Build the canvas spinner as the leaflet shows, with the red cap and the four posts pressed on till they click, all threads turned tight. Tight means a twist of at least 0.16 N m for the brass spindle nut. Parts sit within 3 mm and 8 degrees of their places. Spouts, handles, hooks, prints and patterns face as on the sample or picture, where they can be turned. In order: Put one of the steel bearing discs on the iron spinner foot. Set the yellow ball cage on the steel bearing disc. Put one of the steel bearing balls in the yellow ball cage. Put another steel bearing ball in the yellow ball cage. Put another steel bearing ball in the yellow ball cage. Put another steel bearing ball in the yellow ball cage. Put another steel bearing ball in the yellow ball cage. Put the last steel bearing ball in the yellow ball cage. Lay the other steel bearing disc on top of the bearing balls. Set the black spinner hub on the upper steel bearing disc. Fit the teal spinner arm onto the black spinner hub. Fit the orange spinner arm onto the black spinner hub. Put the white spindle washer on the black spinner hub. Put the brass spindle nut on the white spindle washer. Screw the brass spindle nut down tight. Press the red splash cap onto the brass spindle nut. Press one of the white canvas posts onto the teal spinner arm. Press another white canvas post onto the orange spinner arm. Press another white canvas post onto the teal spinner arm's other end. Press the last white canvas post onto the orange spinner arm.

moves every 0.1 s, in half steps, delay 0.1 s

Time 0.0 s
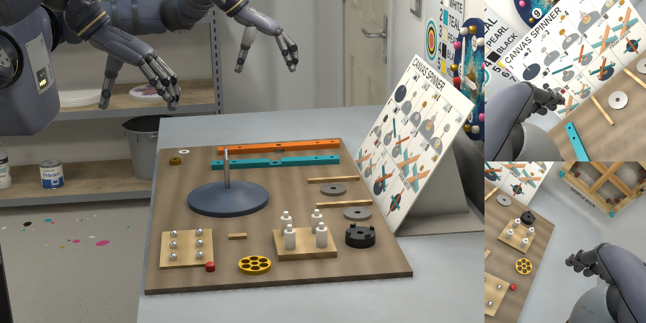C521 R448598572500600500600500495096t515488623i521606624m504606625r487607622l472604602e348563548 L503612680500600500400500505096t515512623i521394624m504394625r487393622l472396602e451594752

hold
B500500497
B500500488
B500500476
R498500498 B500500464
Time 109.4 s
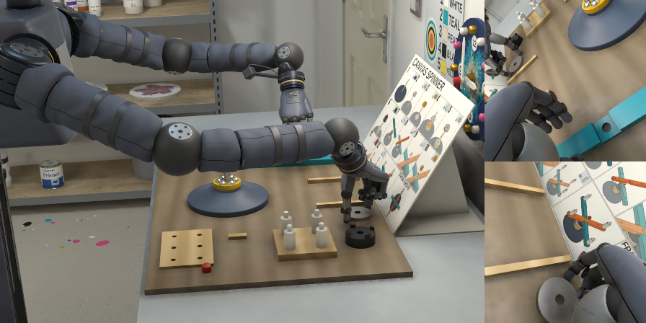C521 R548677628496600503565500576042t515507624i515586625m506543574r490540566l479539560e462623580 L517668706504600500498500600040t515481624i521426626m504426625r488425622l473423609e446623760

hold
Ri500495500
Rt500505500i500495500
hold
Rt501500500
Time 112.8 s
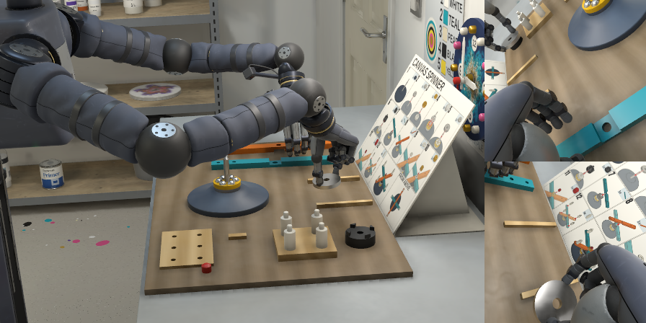C521 R530658634496600502565501576028t515517624i516576625m506545562r490543556l478542551e457617565 L517669706504600500498500600040t515481624i521426626m504426625r488425622l473423609e446623760

R409464536e483490470
R409464538
R409464538
R411462535
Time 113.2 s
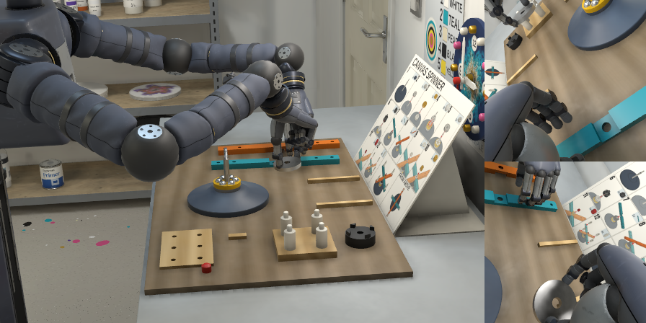C521 R511650642496600502565501576028t516517625i515576625m506545562r490543556l478542551e453616558 L517669706504600500498500600040t515481624i521426626m504426625r488425622l473423609e446623760

R413464535
R415468533
R423474530
R434482527
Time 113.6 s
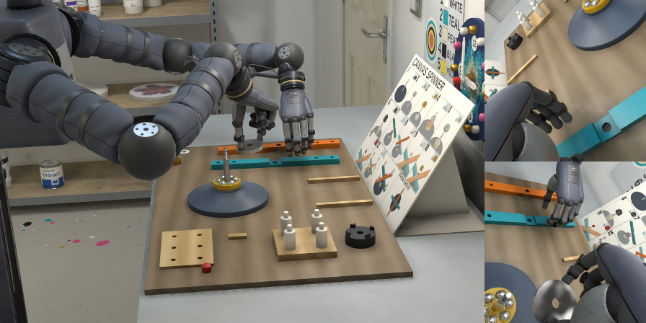C521 R491643650496600503565501576028t516517625i515576625m506545562r490543556l478542551e452614556 L517669706504600500498500600040t515481624i521426626m504426625r488425622l473423609e446623760

R452494519
R471508511
R486512505
hold
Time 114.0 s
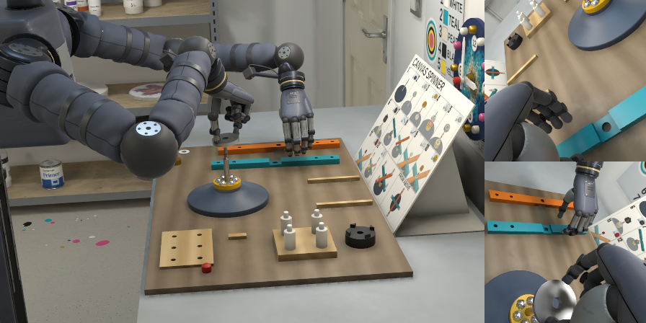C521 R481641654495600502565501576028t516517625i515576625m506545562r490543556l478542551e453614557 L517669706504600500498500600040t515481624i521426626m504426625r488425622l473423609e446623760

hold
hold
R502502502499500506500
R506506503495500511500
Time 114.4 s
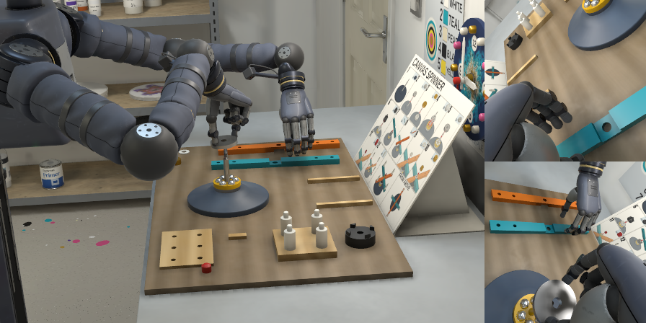C521 R480642654495600503565501576028t516517625i515576625m506545562r490543556l478542551e453615558 L517669706504600500498500600040t515481624i521426626m504426625r488425622l473423609e446623760

R508508503493500513500t500517497
R506508503493500513500
R502518502497500508500e505498506
R500528500
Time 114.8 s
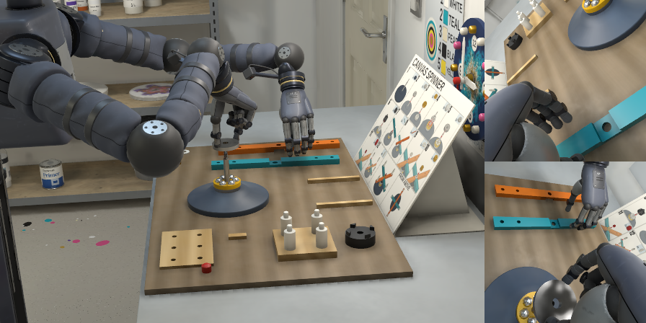C521 R481644655486599498564510576028t515517625i515576625m506545562r490543556l478542551e455615561 L517669706504600500498500600040t515481624i521426626m504426625r488425622l473423609e446623760

R498530498
R500530498
R500532500
R500534500
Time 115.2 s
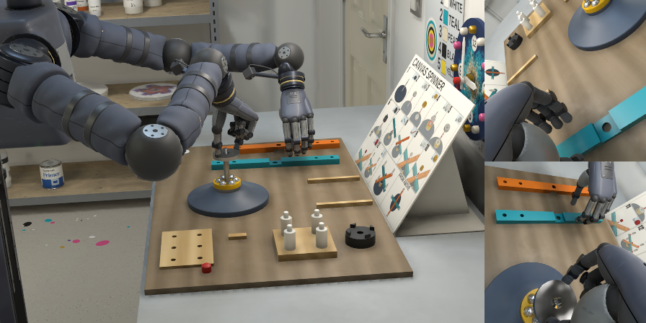C521 R481651655485599498564511576028t515517625i515576625m506545562r490543556l478542551e454617560 L517669706504600501498500600040t515481624i521426626m504426625r488425622l473423609e446623760

R500538500
R500540500
R500534498
R500524498t502513498i501489498
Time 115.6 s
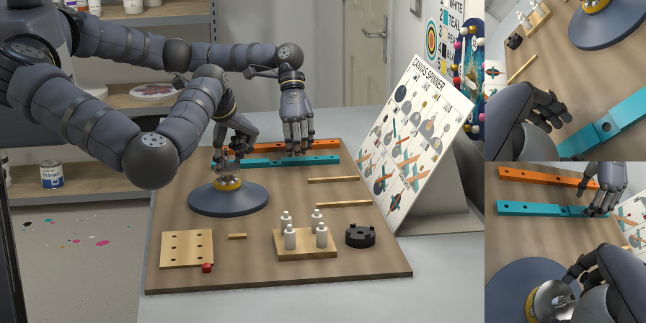C521 R481659655485599498564511576028t515517625i515576625m506545562r490543556l478542551e452621560 L517669706504600500498500600040t515481624i521426626m504426625r488425622l473423609e446623760

R500512500t500504500i500496500
R500504500t500499500i500501500
Rt499498500i500502500
Rt499496500i500503500
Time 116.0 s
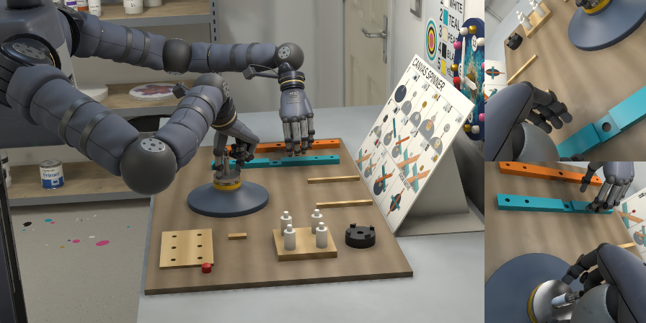C521 R481662655485599498564511576029t516517625i515577626m506545562r490543556l478542551e451622560 L517669706504600500498500600040t515481624i521426626m504426625r488425622l473423609e446623760

Rt500495500i500504500
Rt500488500i500509500m500499505r500498504l500498504
Rt500488499m500498507r500499503l500499503
Rm500498507r500498506l501498505
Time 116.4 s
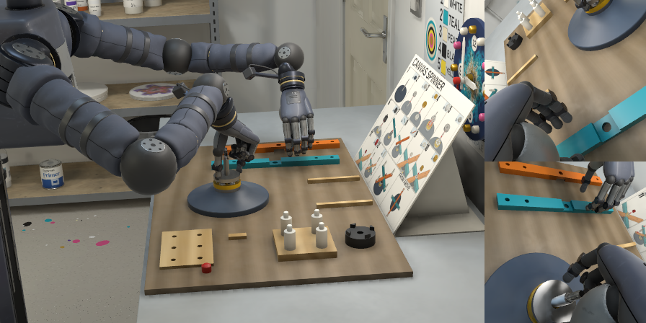C521 R481662655485599498564511576037t515511625i515582626m506545564r490542557l478541552e451622560 L517669706504600500498500600040t515481624i521426626m504426625r488425622l473423609e446623760

Rt500499500m500500506r500500504l500500503
Rt500502501m500500505r500500504l500500503
Rr500500502l500500502
Rt500502500r500500502
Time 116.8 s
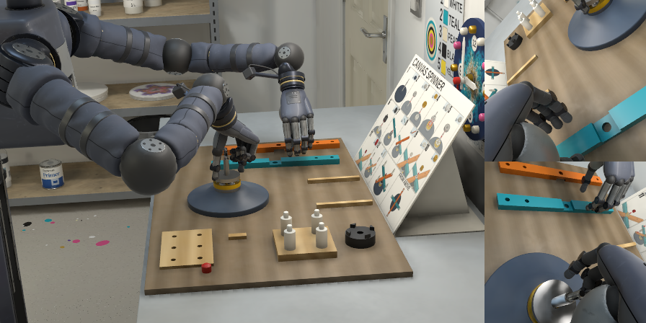C521 R481662655485599498564511576046t515504624i515587626m506543573r490541563l478540557e451622560 L517669706504600500498500600040t515481624i521426626m504426625r488425622l473423609e446623760

Rr500500502l501500501
Rl501500501
R502498498r500499501
R509486491r500499501l500499501
R522476480t500498500i500502500
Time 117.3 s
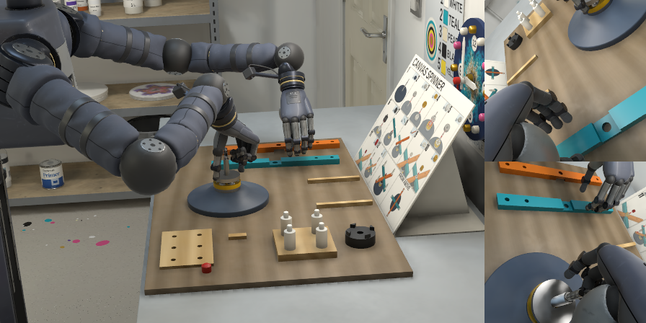C521 R482662654485599498564511576043t515506624i515587626m506543574r490541566l479540559e451622560 L517669706504600500498500600040t515481624i521426626m504426625r488425622l473423609e446623760

R546482457
R568492439502500498500
R579496429504500498500
R579498427504500498500
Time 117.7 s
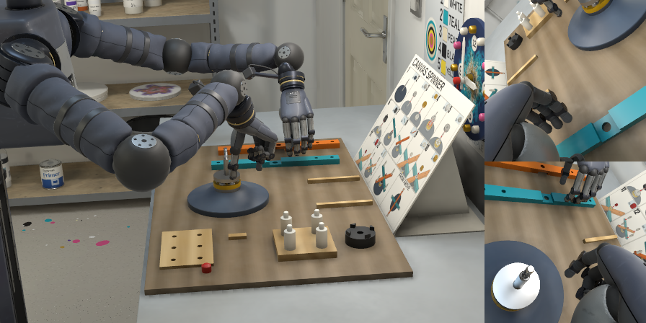C521 R493659644486599499564510576046t515505625i515589626m506543574r490540566l478539559e449619556 L517669706504600500498500600040t515481624i521426626m504426625r488425622l473423609e446623760

R579500427504500498500
R579500427504500498500
R579500429504502496500e499488494
R579500429504502496500
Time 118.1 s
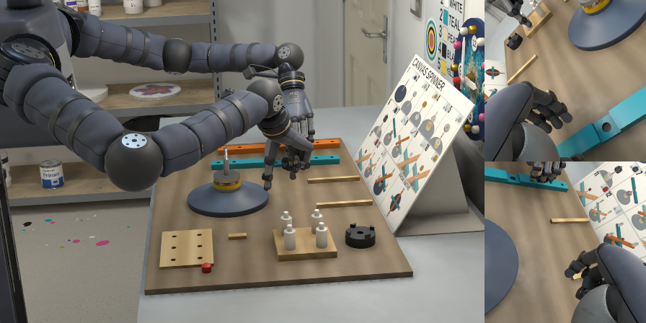C521 R511659628487599502564507576046t515505625i515589626m506543574r490540566l478539559e447617552 L517669706504600500498500600040t515481624i521426626m504426625r488425622l473423609e446623760

R579500427504500496500
R579500429
R579500429502500498500
R579504429504500496500
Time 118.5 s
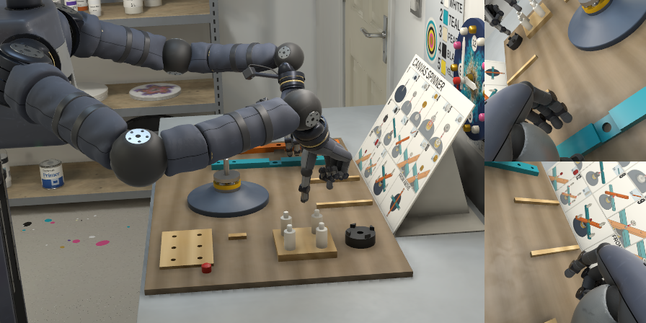C521 R528659613489599505565503576046t515505625i515589626m506543574r490540566l478539559e449616553 L517669706504600501498500600040t515481624i521426626m504426625r488425622l473423609e446623760

R574514434
R564524441502500498500
R544530461
R520534480
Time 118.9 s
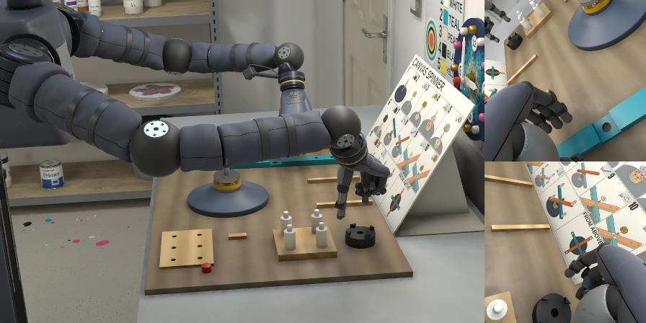C521 R543662599491599508565500576046t515505625i515589626m506543574r490540566l478539559e456615562 L517669706504600501498500600040t515481624i521426626m504426625r488425622l473423609e446623760

R505522493
R500508498
hold
hold
